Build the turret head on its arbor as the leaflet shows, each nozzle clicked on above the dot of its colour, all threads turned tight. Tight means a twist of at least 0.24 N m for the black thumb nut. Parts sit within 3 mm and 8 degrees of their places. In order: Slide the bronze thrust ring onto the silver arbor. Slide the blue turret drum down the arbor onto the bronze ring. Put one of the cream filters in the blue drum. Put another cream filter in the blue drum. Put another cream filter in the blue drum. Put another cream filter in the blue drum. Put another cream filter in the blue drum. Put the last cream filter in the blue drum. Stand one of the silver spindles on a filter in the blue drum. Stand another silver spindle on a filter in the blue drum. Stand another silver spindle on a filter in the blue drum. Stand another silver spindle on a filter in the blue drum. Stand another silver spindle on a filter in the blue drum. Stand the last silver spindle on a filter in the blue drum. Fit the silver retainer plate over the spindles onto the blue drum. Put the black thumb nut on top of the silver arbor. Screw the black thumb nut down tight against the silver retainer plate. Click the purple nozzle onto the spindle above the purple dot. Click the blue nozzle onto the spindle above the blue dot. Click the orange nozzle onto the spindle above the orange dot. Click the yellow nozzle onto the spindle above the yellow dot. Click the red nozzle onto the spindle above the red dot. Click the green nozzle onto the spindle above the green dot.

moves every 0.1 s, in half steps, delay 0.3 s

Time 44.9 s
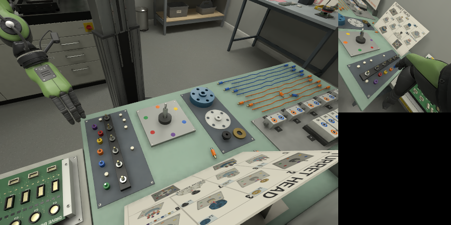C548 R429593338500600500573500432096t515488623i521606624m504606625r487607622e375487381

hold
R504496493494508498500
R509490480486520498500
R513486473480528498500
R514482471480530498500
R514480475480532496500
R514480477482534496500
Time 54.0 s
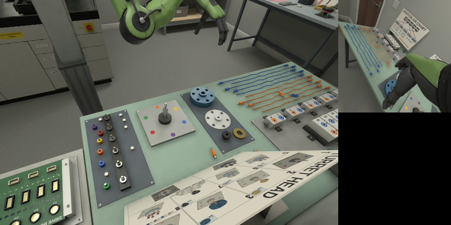C548 R541567409500600500576500435096t515488623i521606624m504606625r487607622e474548377

B500500419
B500500423
B500500429
B500500435
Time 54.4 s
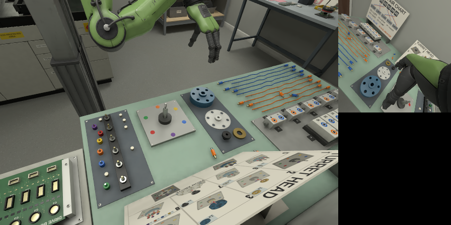C548 R529567379500600500559500419096t515488623i521606624m504606625r487607622e455548364

B500500442
B500500452
B500500462
B500500472
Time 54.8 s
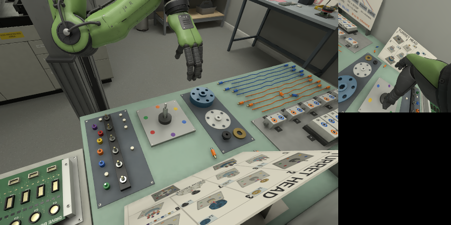C548 R515567359500600500544500410096t515488623i521606624m504606625r487607622e442548358

R501500502 B500500483
hold
R503498501
R503498501
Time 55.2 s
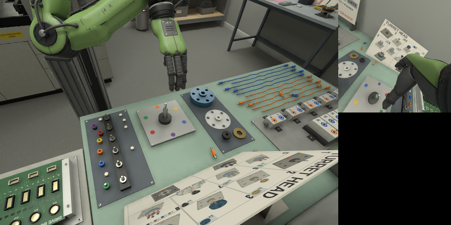C548 R505567349500600500534500406096t515488623i521606624m504606625r487607622e431548354

hold
hold
hold
R500506500e500506500
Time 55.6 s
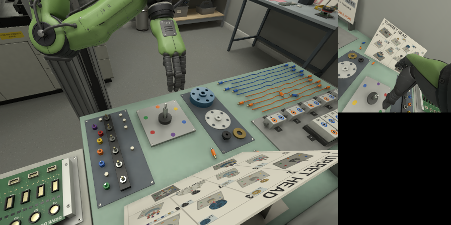C548 R506566349500600500534500406096t515488623i521606624m504606625r487607622e431548354

R500520500e500520500
R500538500e498536501
R500550500e497544502
R501554502e497546502
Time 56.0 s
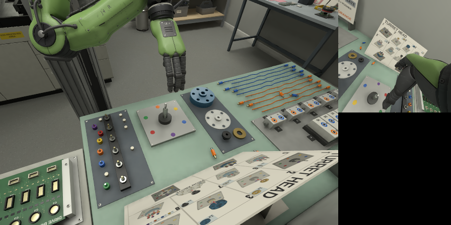C548 R506568349500600500534500406096t515488623i521606624m504606625r487607622e431549354

R501550502e497546502
R501546502e498546501
R501538502e504544500
R501522502e506532498
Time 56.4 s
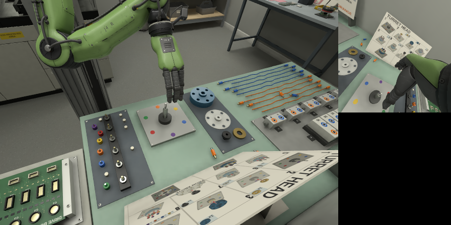C548 R506578349500600501534501406096t515488623i521606624m504606625r487607622e430557355

hold
hold
hold
hold
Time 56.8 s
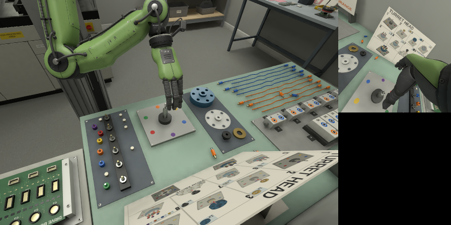C548 R506584349500600500534500406096t515488623i521606624m504606625r487607622e431565355

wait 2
Ri501500500r500489501
Ri502500500m501500500r500458494
Ri502500500m502500500r502437467
Rm502500500r503449448
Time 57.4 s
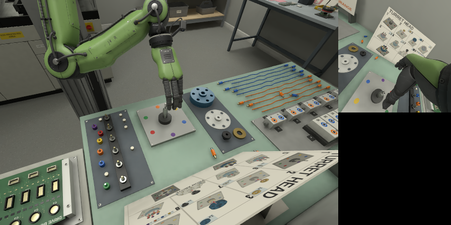C548 R506584349500600500534500406096t515488623i521606624m504606625r487606622e431565355

Rr502478457
Rr501496479
Rr500499493
Rr500500495
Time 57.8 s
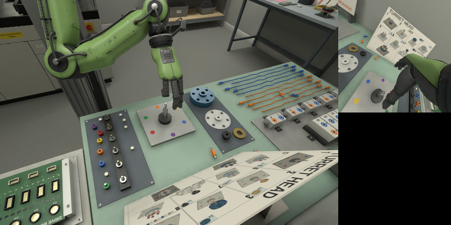C548 R506584349500600500534500406096t515488623i523606624m506606625r489543591e431565355

B500500504
B500500514
B500500521
B500500518
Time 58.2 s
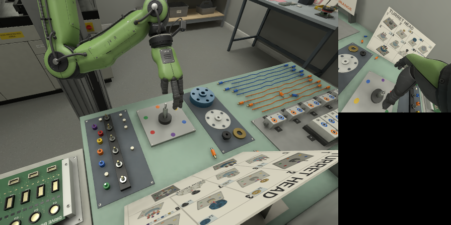C548 R506584349500600500534500406096t515488623i523606624m506606625r490539568e431565355

hold
hold
hold
hold
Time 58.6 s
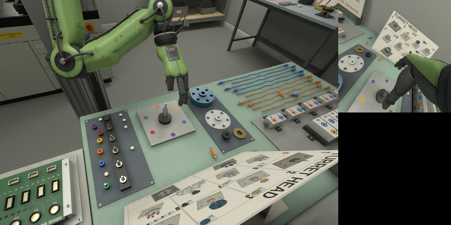C548 R510584353500600500538500408096t515488623i523606624m506606625r490540566e435565356

hold
R503498501t500501500i501498501m500499500
R509486499t500509501i501488501m500491500
R519478496497498499500t500512501i500486501m500488500
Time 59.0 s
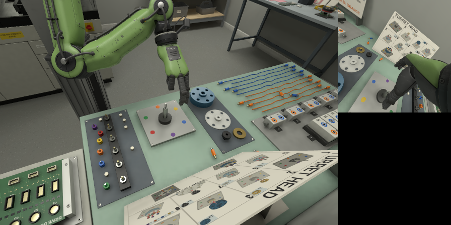C548 R510584353500600500539500408096t515488623i523606624m506606625r490540566e435565356

R543488491500492500500t500514501i500488500m500488500
R568506486500486500500t500510500i500490499m500488500
R587524482500480500500t500508500i500496500m500490500
R595534480500474500500t500502500i500496500m500495500
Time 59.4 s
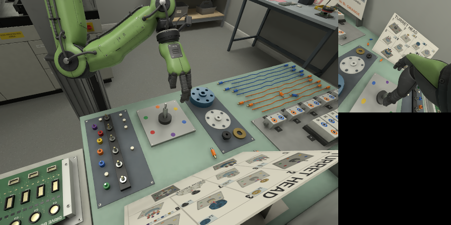C548 R513581352500600500540500408082t515498624i524592626m506596625r490540566e440565356

R596538479500474500500m501500500
R598540478499474498500t500508500i500494500m500497500r500500499
R599540480499474498500t500503500i500499500m500498500r500501500
R599540480499476498500t500508500i500496500m500495500r500500499
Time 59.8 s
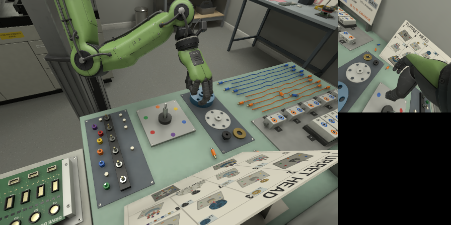C548 R531587349499600501553501415065t515506624i524586625m506586625r490540566e451566361

R598540478499478498500t500499500i500502500m500499500r500500501
R598540478498478497500m500501500
R592546479498480497500t500497500
R582552483499482498500m500501500
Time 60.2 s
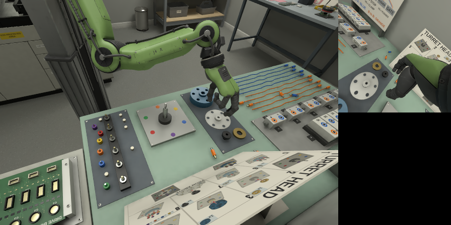C548 R551595344499600501567501426056t515512625i524582625m506583625r490540566e465563367

R561556486499484498500
R539554491498488497500
R518544494499492498500
R505526497499496498500
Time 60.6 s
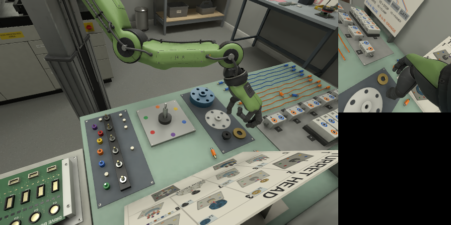C548 R568604341499600500576501435060t515510625i524584625m506585625r490540567e477557371

R501512497
hold
hold
hold
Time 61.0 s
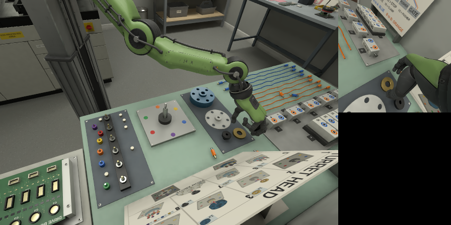C548 R573613340499600500580501440060t515510625i524584625m506584625r490540567e483552373

R500522500500498500500
R500540500500496500500
R500544500500496500500
R500532500500496500500
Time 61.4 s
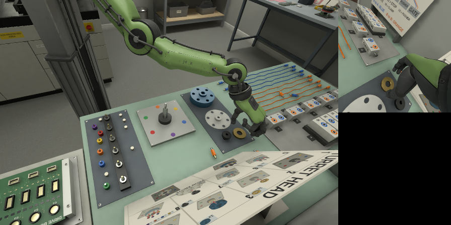C548 R573615339500600500580500441060t515510625i524584625m506584625r490540567e484552373

R498518501
R498506501
hold
hold
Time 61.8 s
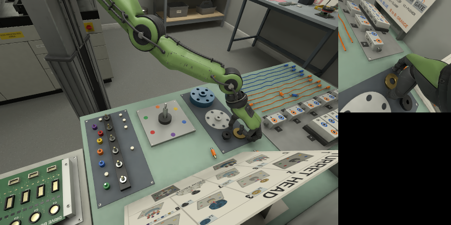C548 R573622340500600500582500443060t515510625i524584625m506584625r490540567e487549374

hold
hold
hold
R503502501
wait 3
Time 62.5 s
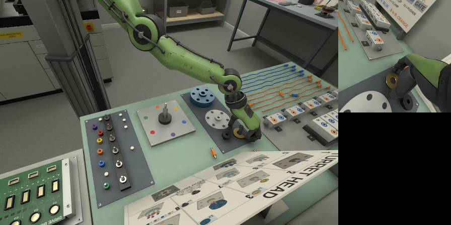C548 R573622339500600500582500443060t515510625i524584625m506584625r490540567e487549374

Rt500504500i500496500m500496500
Rt500505500i500495500m500495500
Ri500495500
Rt500504500i500495500m500495500
Rt500504500i500495500m500495500
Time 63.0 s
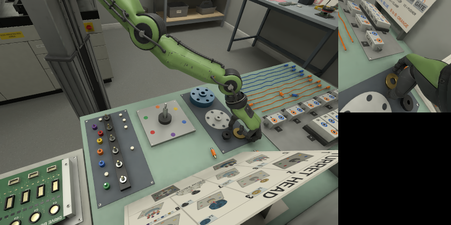C548 R574622339500600500582500443056t515511625i524582625m506582625r490540567e487548374

Rt500504500i500495500m500495500
Rt500504500i500495500m500495500
Rt500499500i500495500m500495500
Rt500499500i500495500m500501500
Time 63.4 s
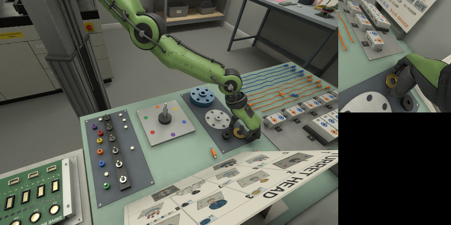C548 R574622339500600500582500443046t515515625i524577625m506576625r490540567e487548374

R498502501t500505499i500498499m500499499r500500499
Rt501513498i499497499m500497499r500500497
R498502501500500500500t501519497i499494499m500492498
R500496500t501518497i499492499m500491498r500500497
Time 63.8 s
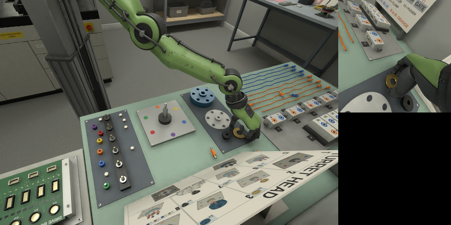C548 R574622339500600500582500443045t515514625i524573626m506574625r490540567e487548374

R497474499500504500500t501518497i499491499r500500497
R493450500500508500500t501517497i499490498m500490497
R479432503500512500500r500500497
R462428506500514500500r500501497
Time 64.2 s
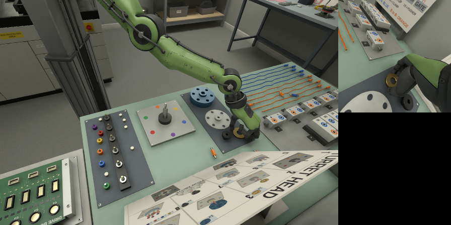C548 R573620340500600500582500442041t515518624i524574625m506574625r490540562e485550374

R440436512500516500500
R419452516500518500500m500491498r500501497
R406466517500518500500
R400474519500518500500
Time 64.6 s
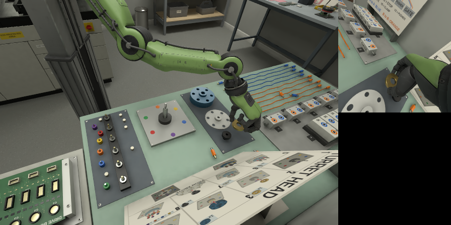C548 R568608340500600500577500436041t515517624i524573625m506573625r490541559e478556371

R398478520501520502500r500501499
R398480520501520502500
R399478521501522502500
R398478520501522502500
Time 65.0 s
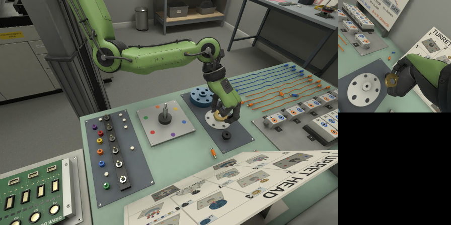C548 R545600344501600500566499425041t515517624i524573625m506573625r490542557e455566365

R398478520501524502500
R398480520501526502500
R404484518501524502500
R411488517501522502500
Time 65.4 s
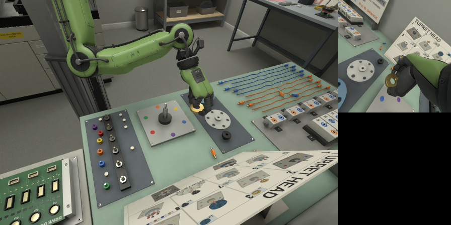C548 R524596348501600500553500415041t515517624i524573625m506573625r490542556e439567359

R429498513501514502500
R454508508
R477512504
hold
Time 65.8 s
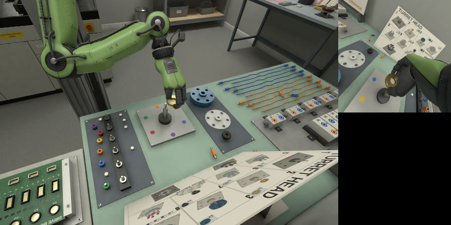C548 R505593352501600500540500408041t515517624i524573625m506573625r490542556e426565354

hold
hold
hold
R501514502500490500500
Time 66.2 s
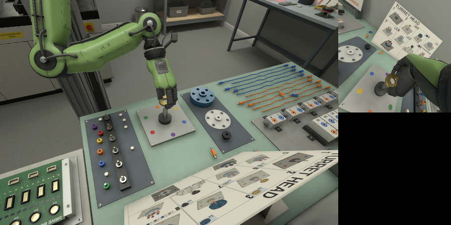C548 R502595352500600500540500408041t515517624i524573625m506573625r490542556e423564353

R501528502498482501500
R498536501499480503500
R500536500500480500500
R501538502500480500500
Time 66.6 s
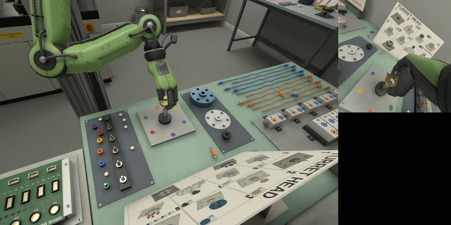C548 R502598352500600500546500411041t515517624i524573625m506573625r490542556e421564353

R501542502500478500500
R499546503500478500500
R498548501500478500500
R498542501500482500500
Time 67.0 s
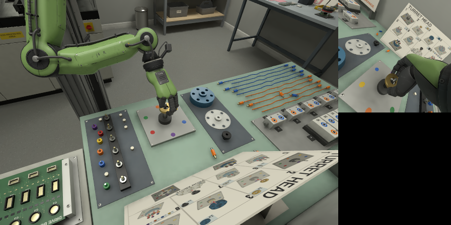C548 R503606352499600499558500419041t515517624i524573625m506573625r490542556e416564354

R501530502501486497500
R501514502501492497500
R500504500
hold
